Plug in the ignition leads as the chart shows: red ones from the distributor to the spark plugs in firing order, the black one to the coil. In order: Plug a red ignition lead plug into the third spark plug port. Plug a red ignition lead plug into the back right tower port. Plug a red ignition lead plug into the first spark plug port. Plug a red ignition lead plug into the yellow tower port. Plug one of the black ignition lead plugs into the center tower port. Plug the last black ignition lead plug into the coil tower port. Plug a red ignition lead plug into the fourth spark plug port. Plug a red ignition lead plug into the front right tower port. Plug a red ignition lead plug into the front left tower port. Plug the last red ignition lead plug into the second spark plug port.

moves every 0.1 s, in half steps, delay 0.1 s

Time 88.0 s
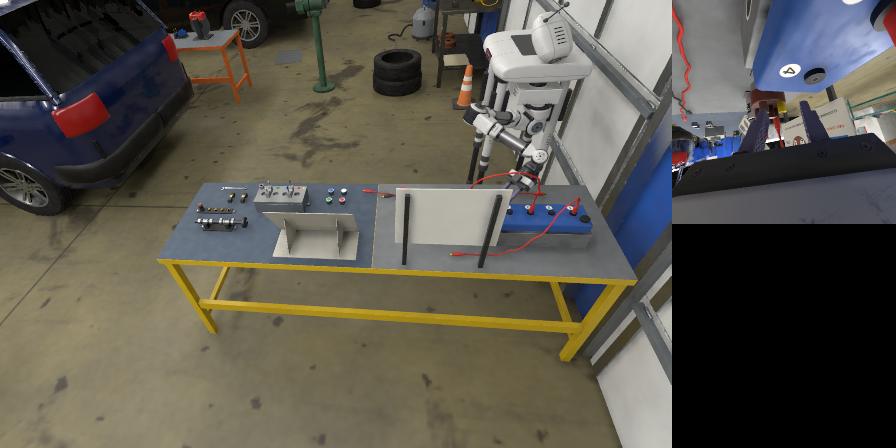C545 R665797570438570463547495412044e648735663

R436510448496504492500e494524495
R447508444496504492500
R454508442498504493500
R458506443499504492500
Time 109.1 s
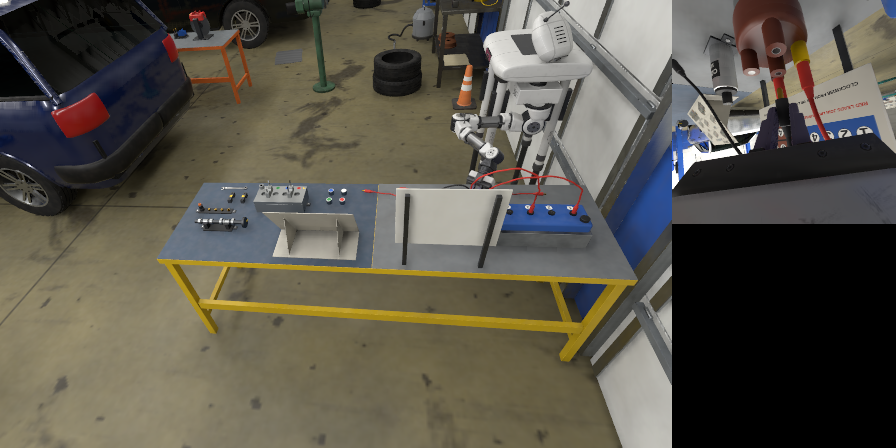C545 R628789566446559440574498433016e642761690

hold
R501510498500500503500
R504520498
R504524498500500503500
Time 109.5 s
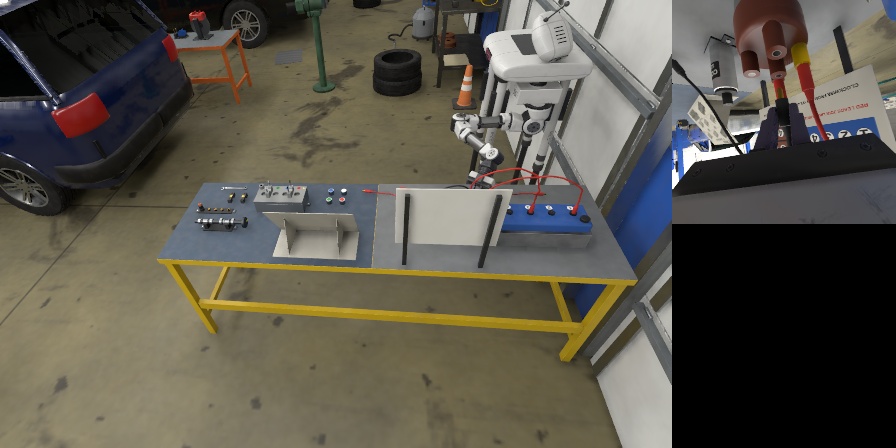C545 R629791566446559440574499433016e642762690

R503526500
R501522498
R500518500
hold
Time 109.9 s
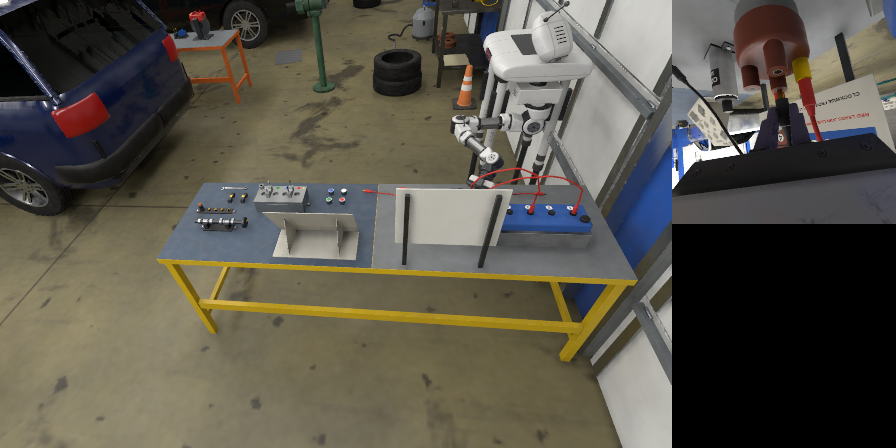C545 R629796566445558440574500433016e642764690

hold
hold
R500518500
R500530500504500498500
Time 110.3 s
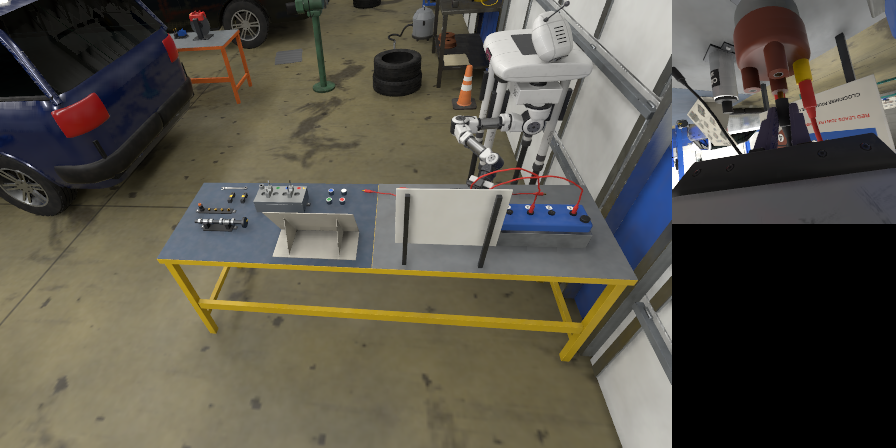C545 R629797566445558439574500433016e642765690

R498530499505500496500
R498532499508500493500
R498526499510500490500
R497526498511500489500
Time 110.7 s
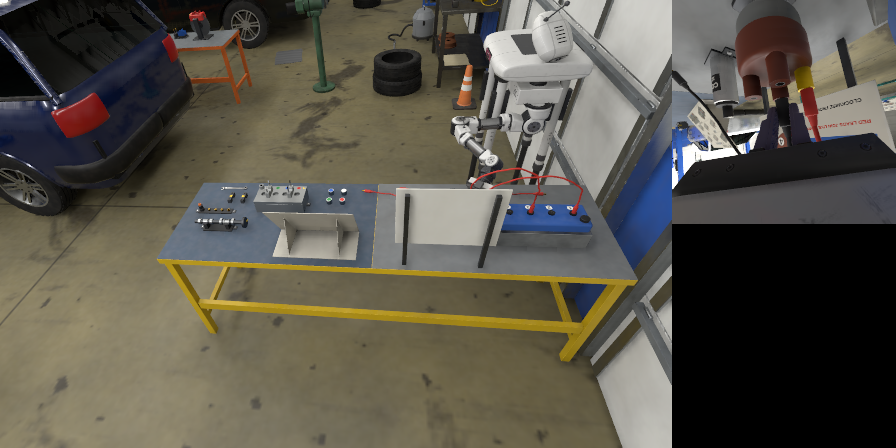C545 R629799565446560441574500433016e642765689

R497526498510500490500
hold
hold
hold
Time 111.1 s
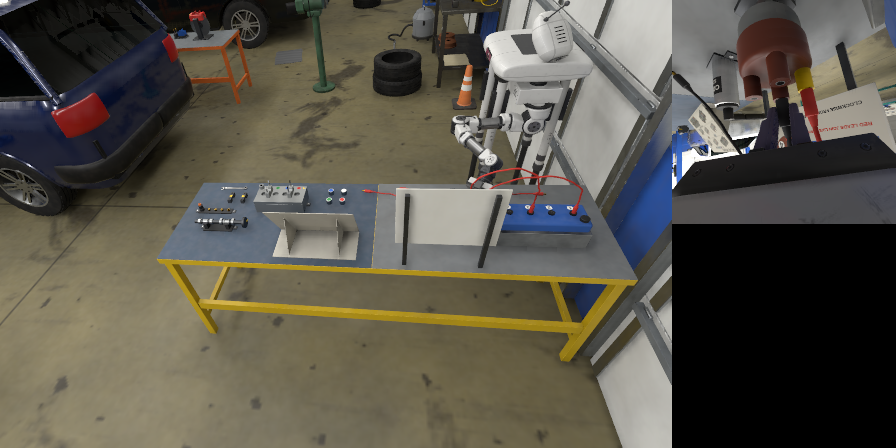C545 R629799565447562442574500433016e642764688

hold
R498510499504500498500
R500498500500500500500
R500494500
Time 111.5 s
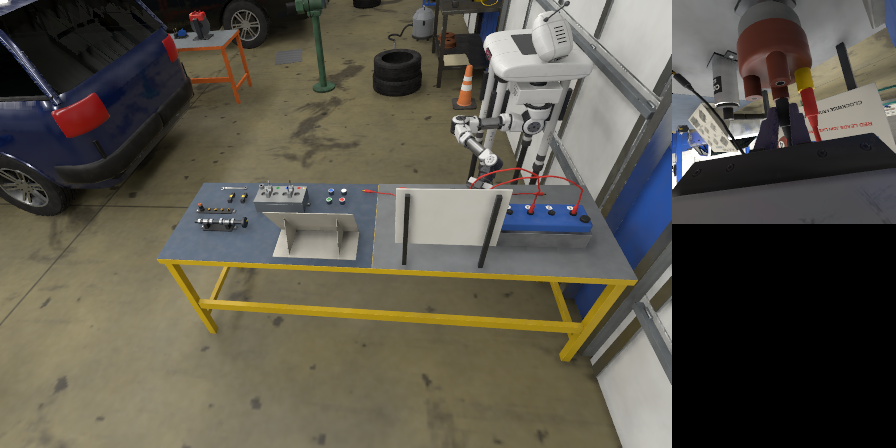C545 R629799565447562442574500433016e642763689

hold
hold
R500494500499500502514
hold
hold
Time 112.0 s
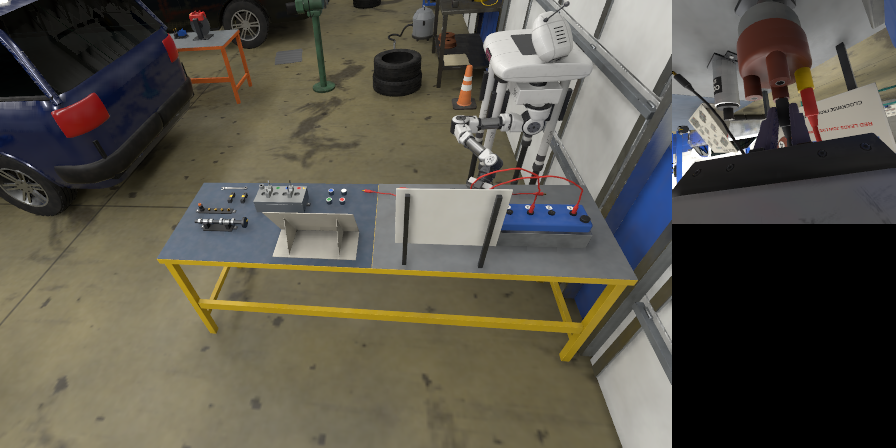C545 R629799565447562442574500433016e642763689

hold
hold
hold
R500502503
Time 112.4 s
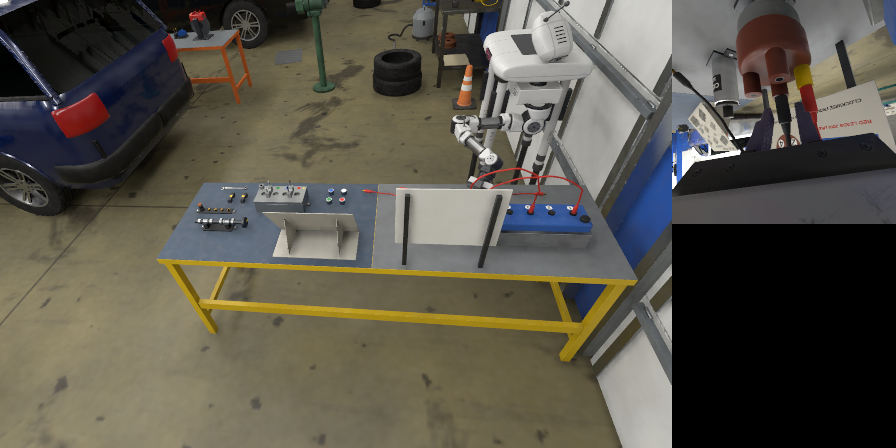C545 R629798565447562442574500433030e642763689

R507494508
R515484517500502500516
R521476529498504496500
R523476538495510494500e504498528
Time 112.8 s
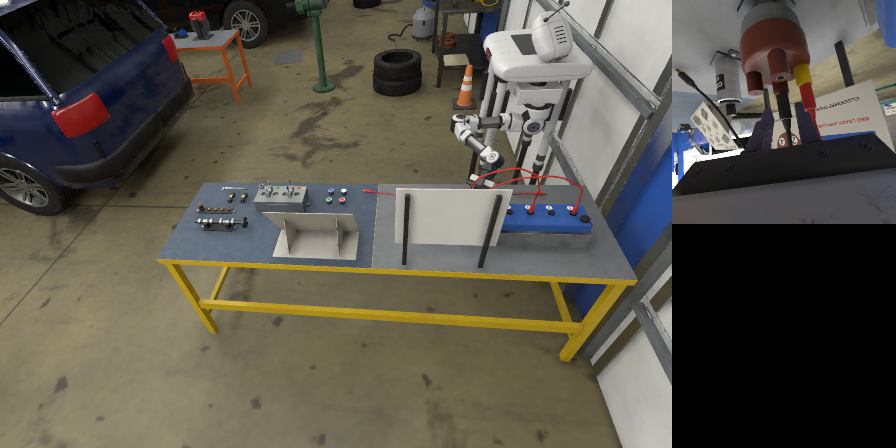C545 R632795569447562442573499432030e642761692

R517482546492518491500e504508531
R513492548488524486500e504514531
R509496550486526482500e506522535
R506502551486528482500
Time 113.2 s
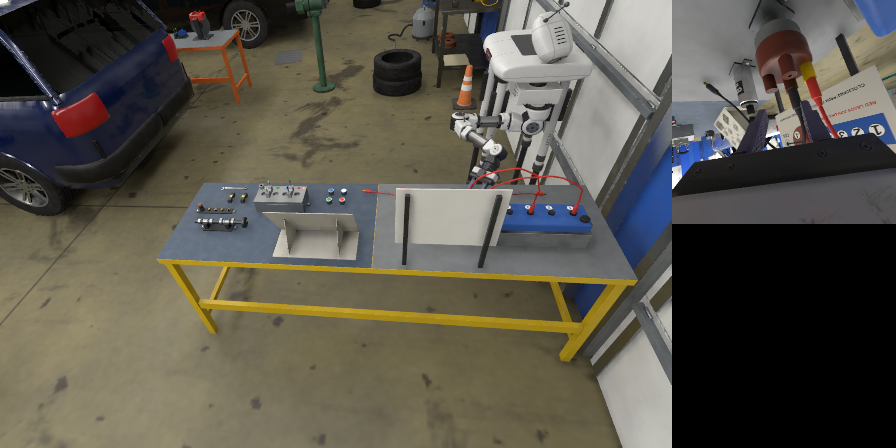C545 R635792580444563446560486422046e643764699

R502502547486530482500
R495504542486530482500
R483508532486530482500
R472510524485530483500
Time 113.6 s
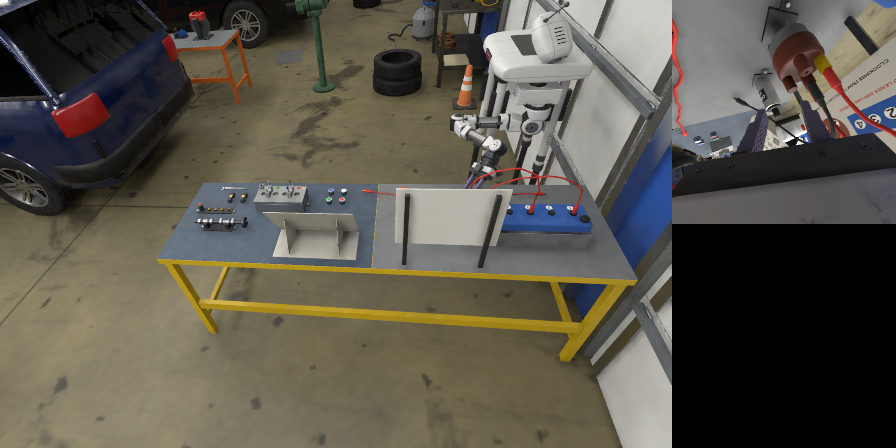C545 R633793589442566452538470413046e644770704

R462512516485530483500
R457514510486530482500
R454514507486530482500e502532494
R454514507485530483500
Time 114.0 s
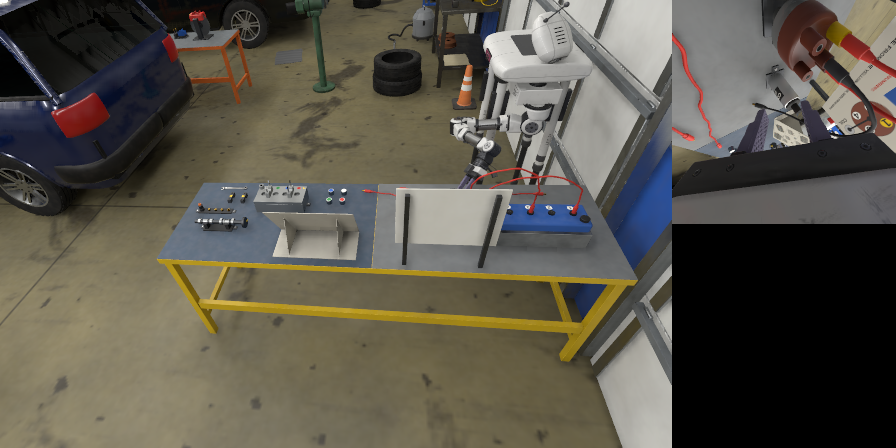C545 R624796592441569458513457411046e645776704

R453514509485530483500
R454514510486528482500
R455514509486528482500
R454514507485530483500
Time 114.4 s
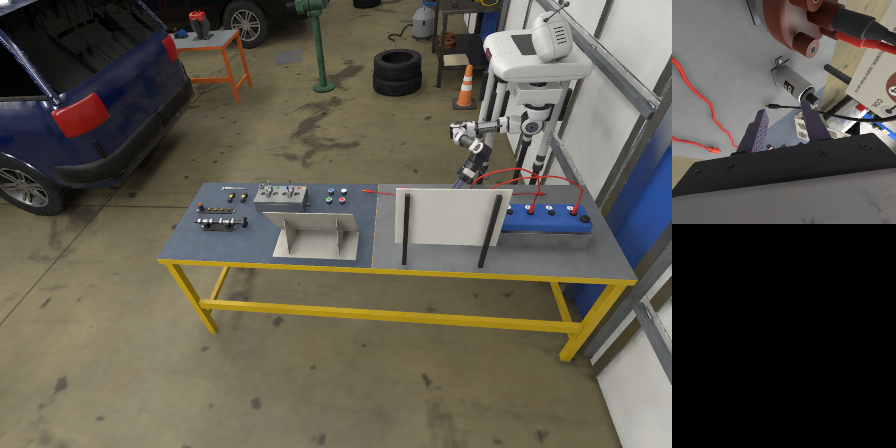C545 R614798593442573463487447416046e646781702

R455516509485530483500
R455514509485530483500
R455512509485530483500
R455514509486530482500
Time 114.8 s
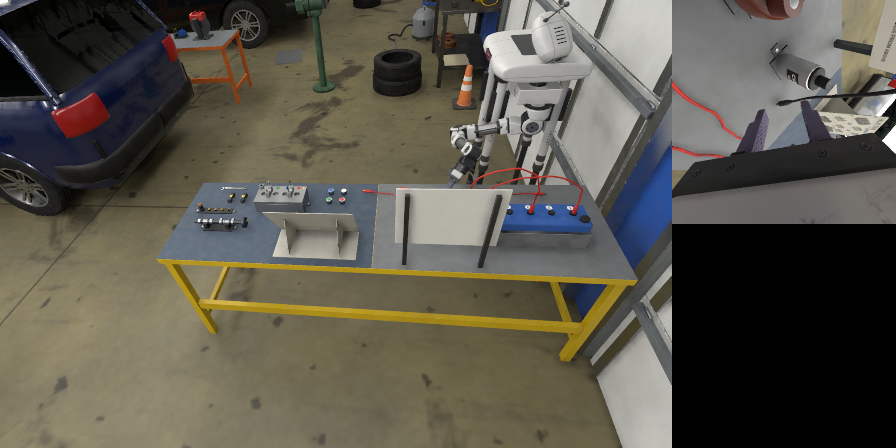C545 R604802595445577468461442429046e646785700

R454514507486530482500e502522484
R454514507485528483500
R457514507485528483500
R455514509485530483500
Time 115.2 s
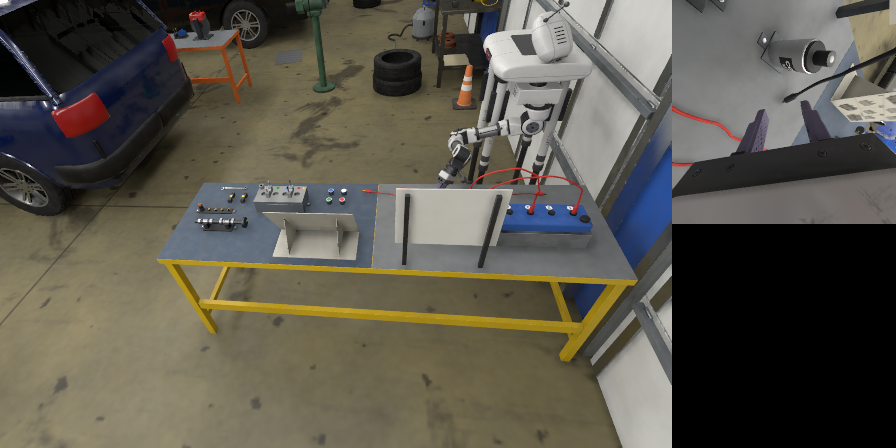C545 R593805596449581471439442446046e646788696

R457514507485530483500
R457514507485530483500
R457514507486530482500
R458516508486530482500
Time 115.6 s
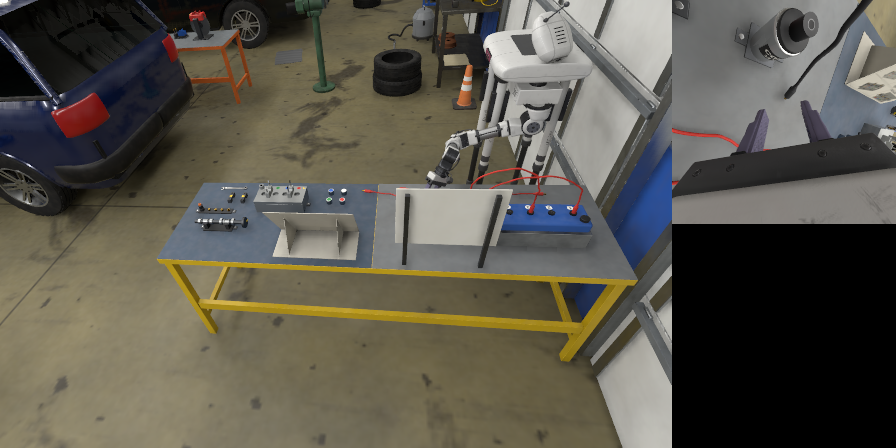C545 R584808598455585473421448469046e646789691

R460520509485530483500
R464526510485528483500
R469532511485528483500
R472534514485530483500
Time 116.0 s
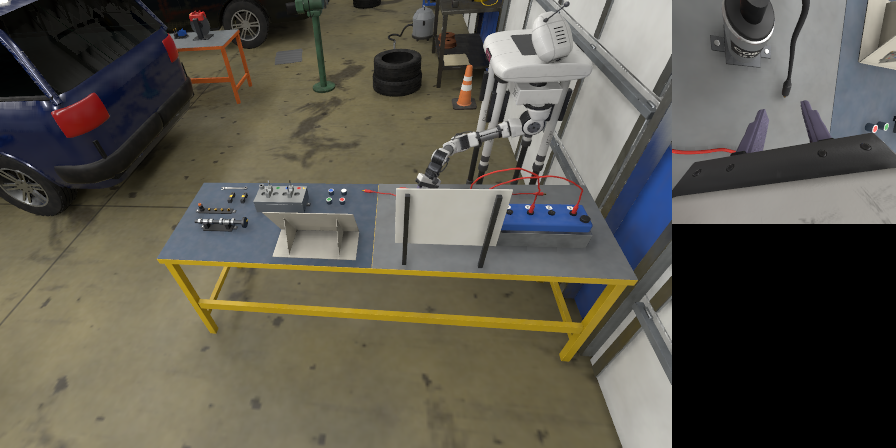C545 R575813600461588473410457493046e646791688

R475534513487528485500
R479532511490522487500
R487530507492516491500
R492526504495510496500
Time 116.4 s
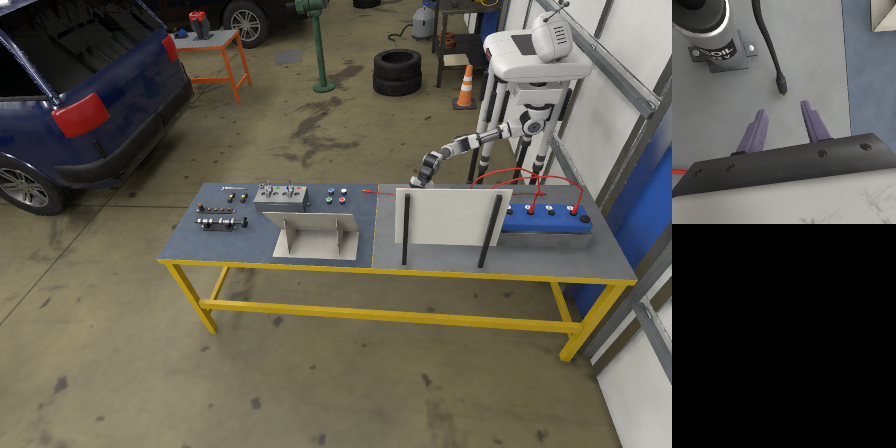C545 R571820602465589471406467512046e647794686

R496518502498504499500
R499510502
R500504500
hold
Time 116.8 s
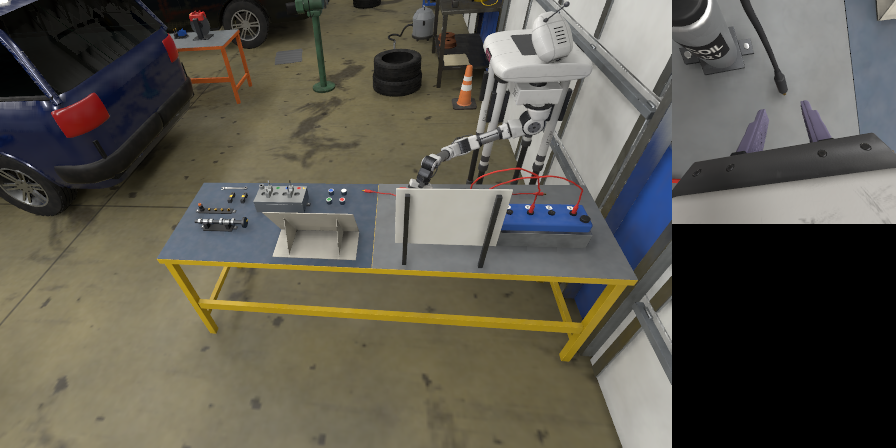C545 R570823602465589471406468514046e647795686

hold
R498502499
R496508495
R493514489
R488526480498500499500
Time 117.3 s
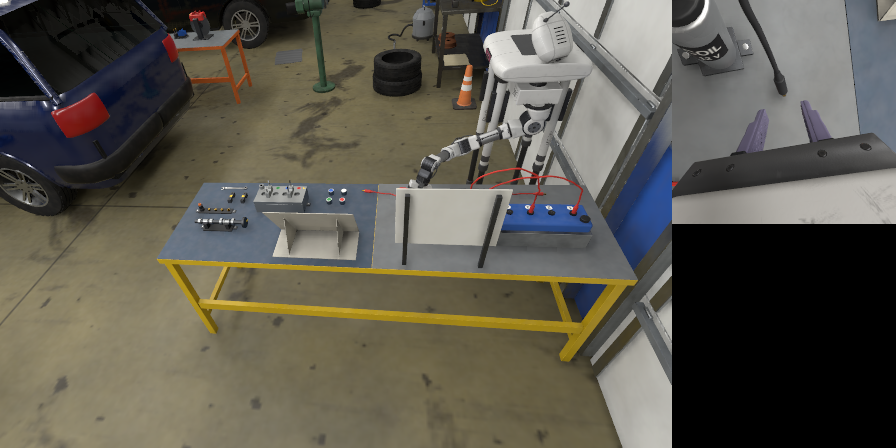C545 R569825601465589471406468514046e647795685

R484534472496498499500
R484538472
R484534475498500499500
R488528480
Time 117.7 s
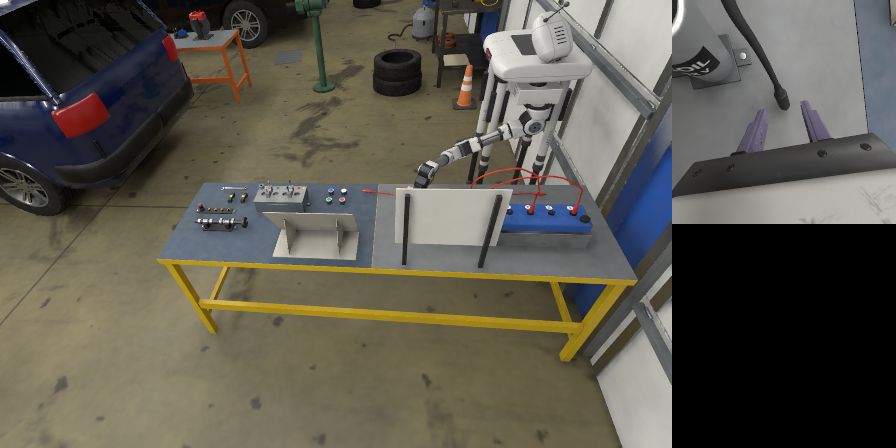C545 R566832595467589469406469514046e647795678

R493520487499500502460
R496512492499500502460
R496506495500500500460
hold
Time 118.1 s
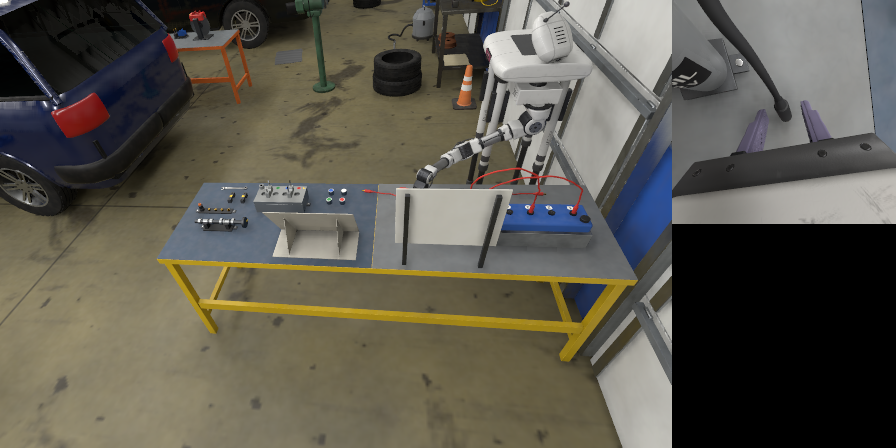C545 R564835593466589469406469514046e647795675

hold
R500500500500500500465
hold
hold
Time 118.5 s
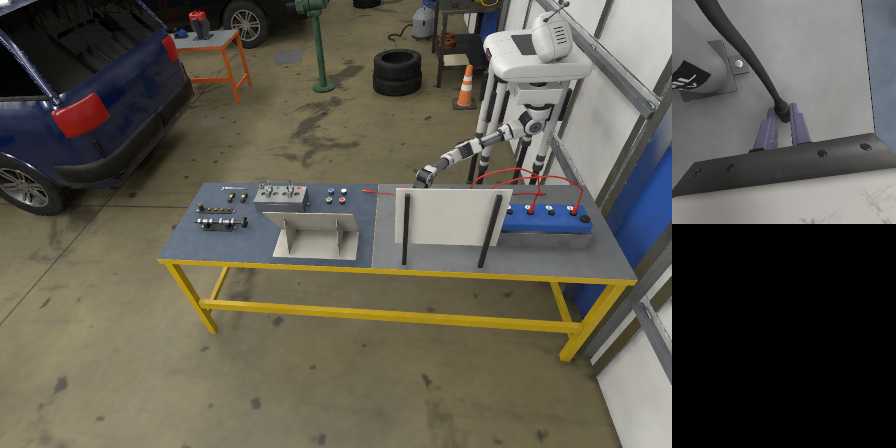C545 R564835593466589469406469514016e647795675

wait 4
R501488498
R502474497497500500500
R506448492491500498500
R511426489485498493500
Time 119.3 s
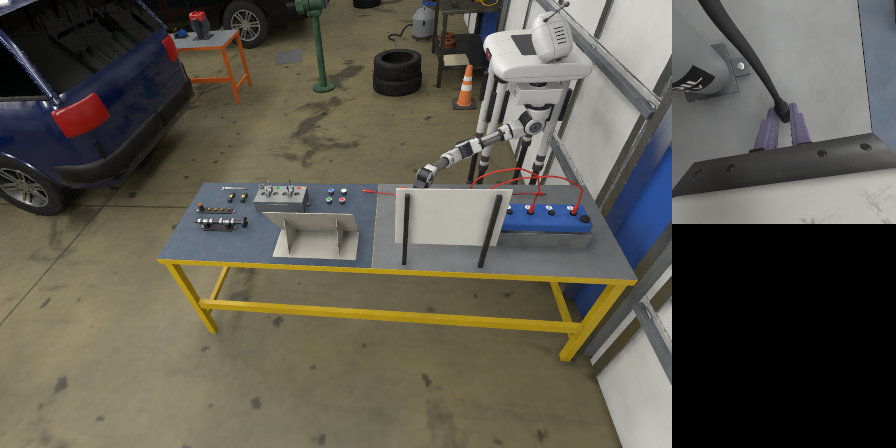C545 R565832592466588468406470514016e647793676

R518408483479496491500e494486508
R524402478473494489500
R532400482470494490500
R537398488470494490500
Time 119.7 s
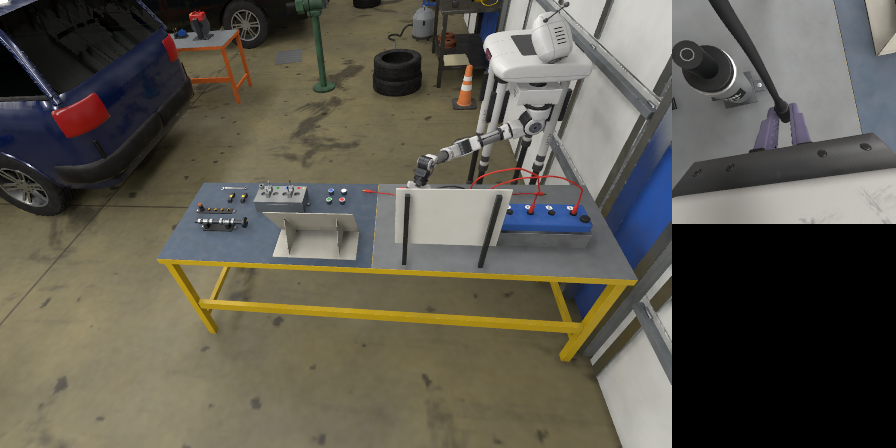C545 R569811589474584452404479516016e646791679

R540404491470494490500
R542412485471494488500
R541434463471494488500
R537458443472494491500
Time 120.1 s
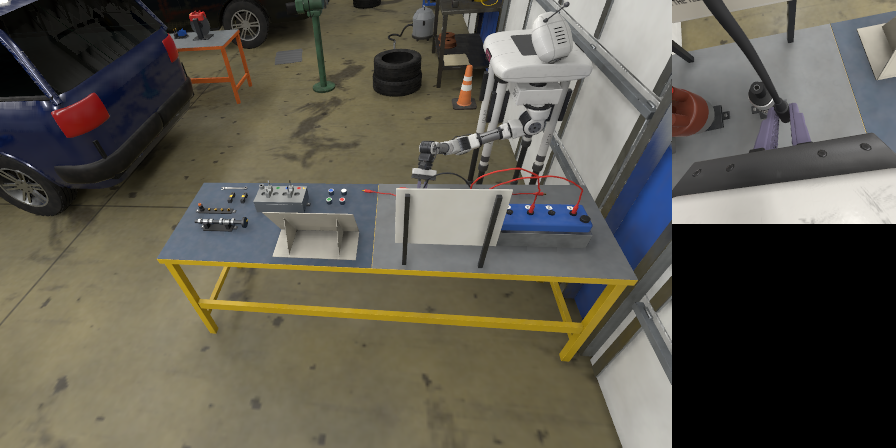C545 R578791586483573434402490515016e646791681

R524486433476496492500
R513504437481498492500
R505512458486498495500
R500514480493498499500
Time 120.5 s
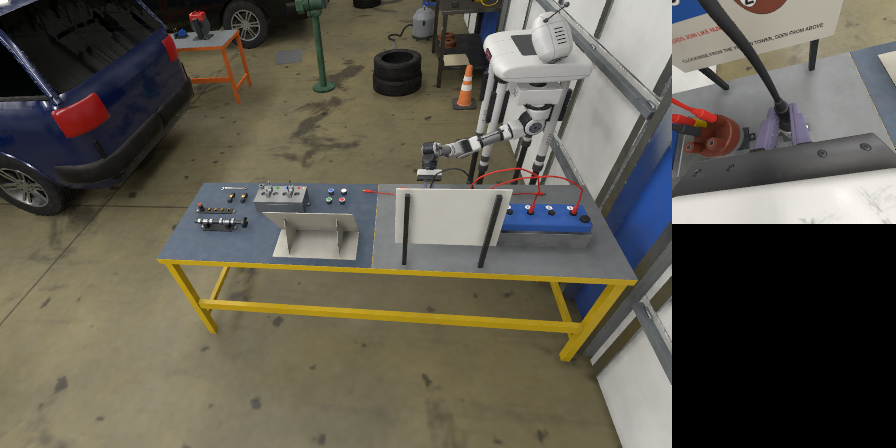C545 R583788573489562422401499513016e647794676

R499510492
R500508497
hold
hold
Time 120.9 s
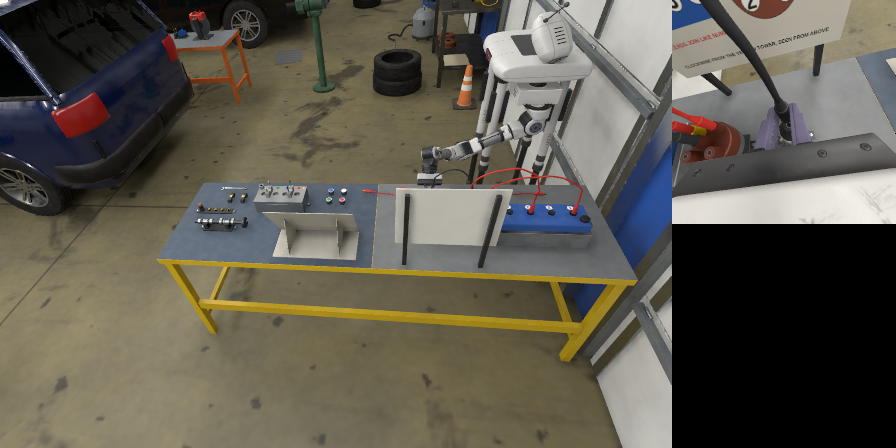C545 R583791571490560421401499512016e647795675

hold
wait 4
R500510500
R502522501500500497500
R502530501
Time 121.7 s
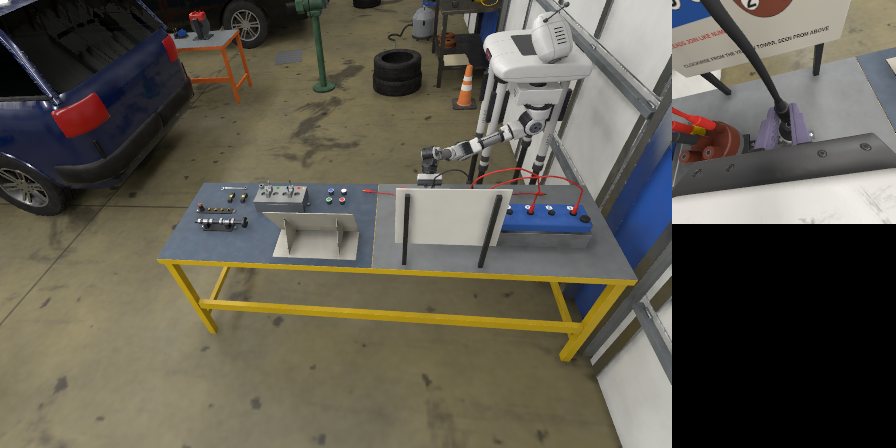C545 R583792571490560421401499512016e648796675

R500528500
R500524500
R500518500
hold
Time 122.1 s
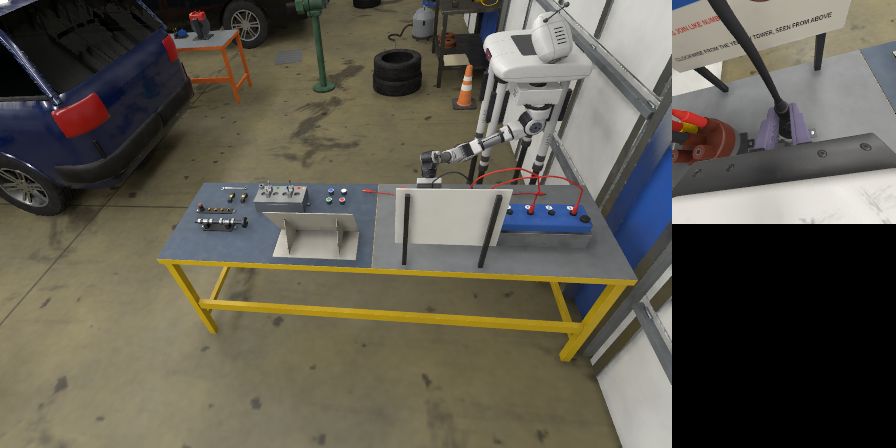C545 R583797571490560421401500513016e649799676

R500508500
hold
hold
R500520500
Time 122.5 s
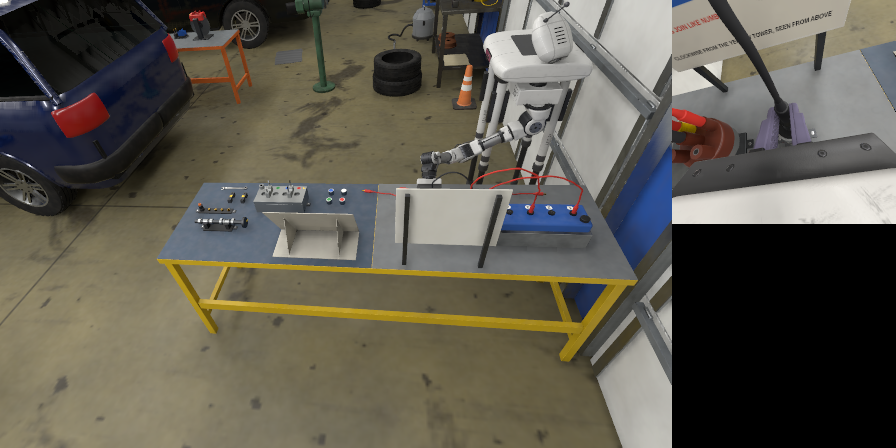C545 R583797571490560420401500513016e649799676

R500532500503500500500
R500530500506500499500
R500532500511500499500
R498526499515500497500
